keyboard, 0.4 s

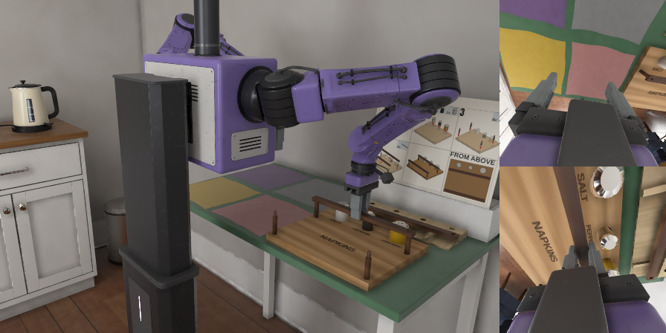R 318 480 1123, 1 100 0, 75 -1 66, 24. L 68 355 1428, 0 100 0, 65 0 -76, 94. Base. Camera 567, 0 29 96, 100 -1 0

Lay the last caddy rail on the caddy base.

R> r1 z12
